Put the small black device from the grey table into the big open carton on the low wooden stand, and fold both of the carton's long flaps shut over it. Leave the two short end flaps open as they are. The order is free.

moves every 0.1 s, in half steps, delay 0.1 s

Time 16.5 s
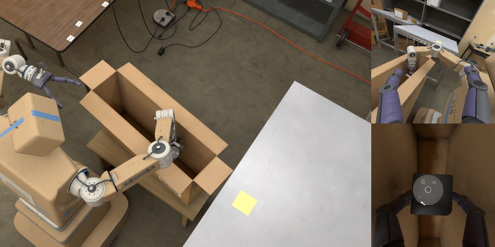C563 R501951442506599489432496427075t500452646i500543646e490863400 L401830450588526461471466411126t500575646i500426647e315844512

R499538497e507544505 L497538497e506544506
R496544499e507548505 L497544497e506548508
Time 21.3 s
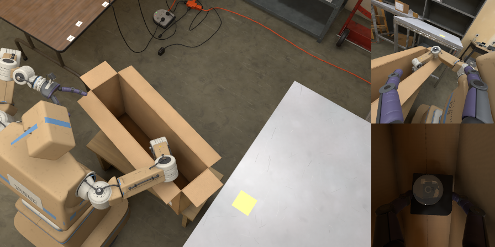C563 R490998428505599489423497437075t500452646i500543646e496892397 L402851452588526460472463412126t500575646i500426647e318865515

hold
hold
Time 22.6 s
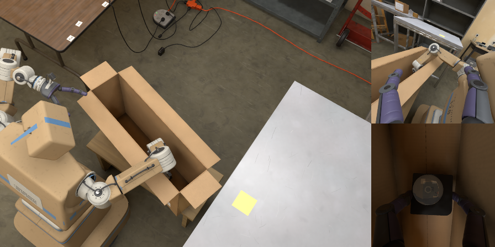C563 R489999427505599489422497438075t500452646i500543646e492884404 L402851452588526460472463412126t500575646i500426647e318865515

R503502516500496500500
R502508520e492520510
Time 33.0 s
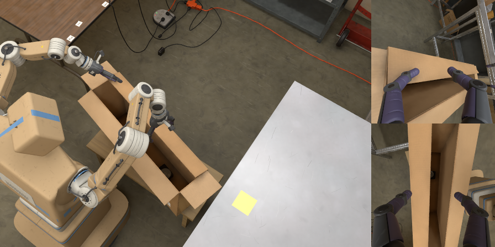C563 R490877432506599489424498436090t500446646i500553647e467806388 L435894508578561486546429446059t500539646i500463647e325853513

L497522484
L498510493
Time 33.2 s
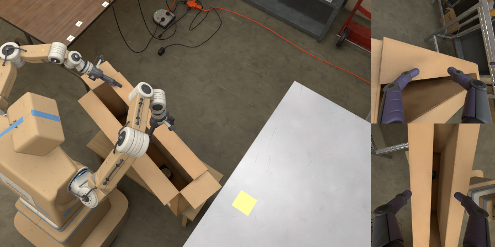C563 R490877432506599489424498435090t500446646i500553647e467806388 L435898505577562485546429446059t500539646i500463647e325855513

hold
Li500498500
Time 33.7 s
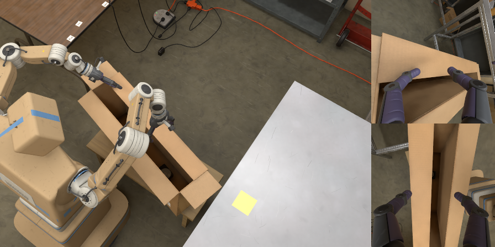C563 R490877432506599489424498436090t500446646i500553647e467806388 L434899505577562485546429446057t500539646i500465646e325856513

L467496491498504506500i500495500
L451494487497506508500i500494500
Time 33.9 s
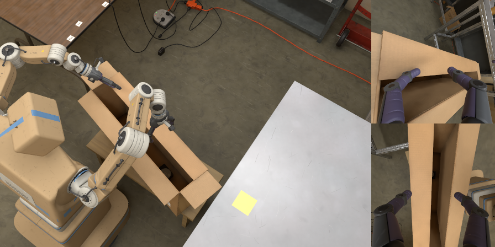C563 R490877432506599489424498436090t500446646i500553647e467806388 L433899504577562484546430446057t500539646i500465646e324856513

L444494485497506508500
L438492483497508508500i500499500
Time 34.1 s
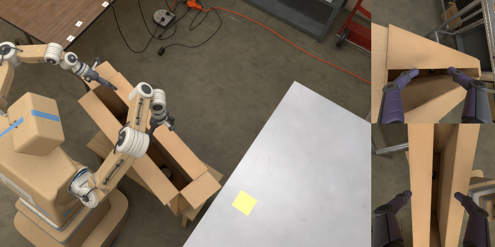C563 R490877432506599489424498436090t500446646i500553647e467806388 L427899503575564482547431446061t500539646i500461646e321855514

L436492482497508508500i500501500
L434490483497508509500
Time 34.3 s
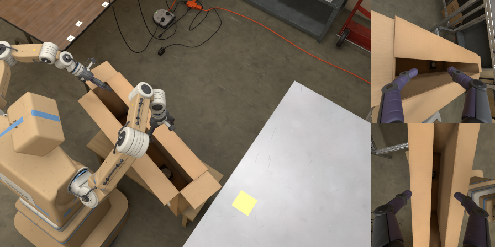C563 R490877432506599489424498436090t500446646i500553647e467806388 L419898500572566479547431445062t500539646i500460646e313854514

L434492483497508509500i500502500
L433492481497510509500
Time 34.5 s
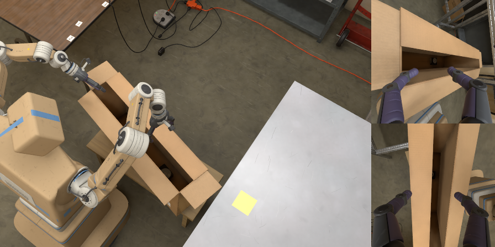C563 R490877432506599489424498436090t500446646i500553647e467806388 L414898499570568478548432444061t500538646i500461646e311853514

L434492482497510509500
L434492482497508509500
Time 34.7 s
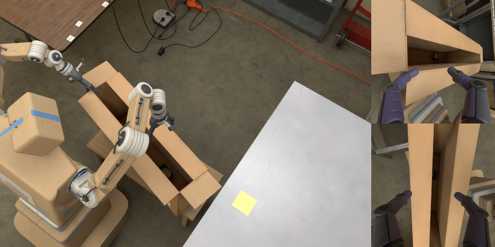C563 R490877432506599489424498436090t500446646i500553647e467806388 L405897497566570474548433443060t500538646i500462646e303852513

L434498482497508509500
L443514482497508509500
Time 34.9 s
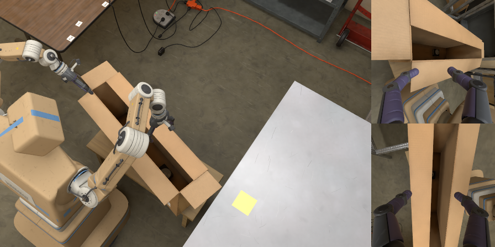C563 R490877432506599489424498436090t500446646i500553647e467806388 L398897495564572472549434443060t500538646i500462646e298852512

L455532484497506508500
L473550486498504506500
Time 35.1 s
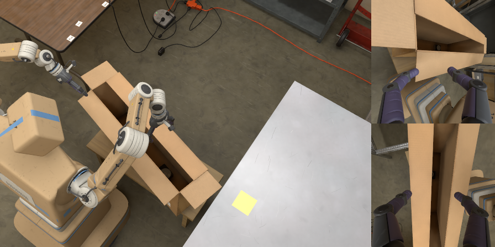C563 R490877432506599489424498436090t500446646i500553647e467806388 L394899494562573470549435442060t500538646i500462646e297852512

L491558489
L514548477
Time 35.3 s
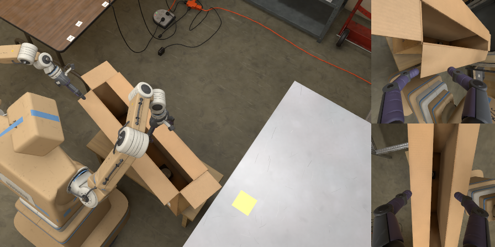C563 R490877432506599489424498436090t500446646i500553647e467806388 L392907493560574469550435442060t500538646i500462646e295856512

L530526464e537506511
L530500455
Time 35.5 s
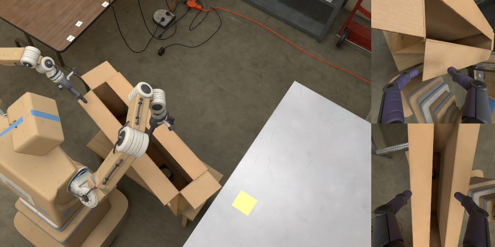C563 R490877433506599489424498436090t500446646i500553647e467806388 L394910490560574469550435442060t500538646i500462646e296857512

L523474457
L510454470
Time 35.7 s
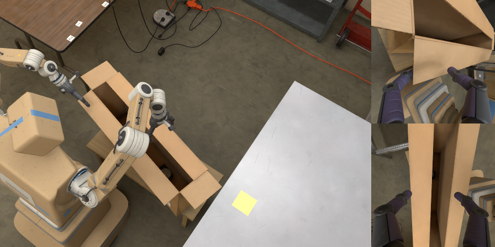C563 R490877432506599489424498435090t500446646i500553647e467806388 L397910486560574469550435442060t500538646i500462646e300857513

L501438485
L504430499i500502501
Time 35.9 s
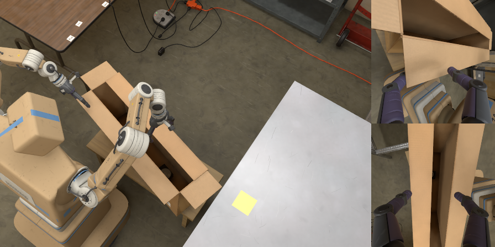C563 R490877432506599489424498435090t500446646i500553647e467806388 L398905484560574469550436442061t500538646i500461646e301854513

L516428510
L535430527
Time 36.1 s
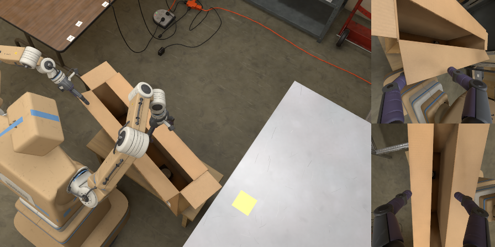C563 R490877432506599489424498436090t500446646i500553647e467806388 L399898484560574469550435442061t500538646i500461647e302851513

L553436544
L570460554i500502500
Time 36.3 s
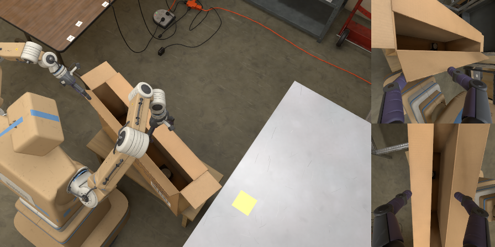C563 R490877432506599489424498436090t500446646i500553647e467806388 L403891488560574469550435442061t500538646i500461647e305847512

L580490555
L582520539
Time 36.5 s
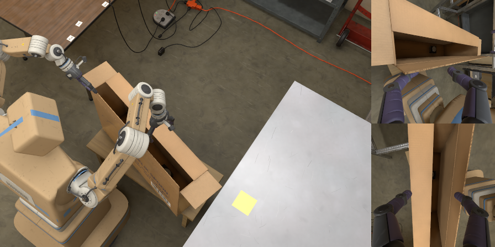C563 R490877432506599489424498435090t500446646i500553647e467806388 L411888494559574468550435442060t500538646i500462647e312844512

L576542518
L558548503
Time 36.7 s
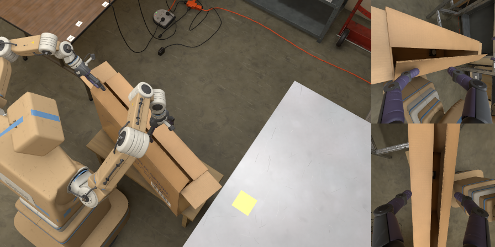C563 R490877432506599489424498435090t500446646i500553647e467806388 L419890497559574468550435442059t500538646i500463647e320844512

L537544498
L518534496
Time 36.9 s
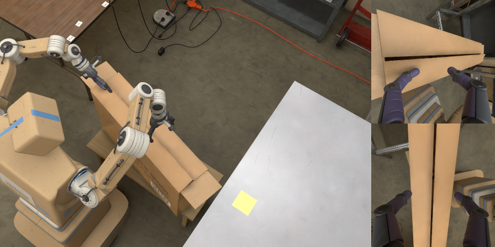C563 R490877432506599489424498435090t500446646i500553647e467806388 L425895497559574468550435442059t500538646i500463647e327846511

L510522497i500499499
L503498497
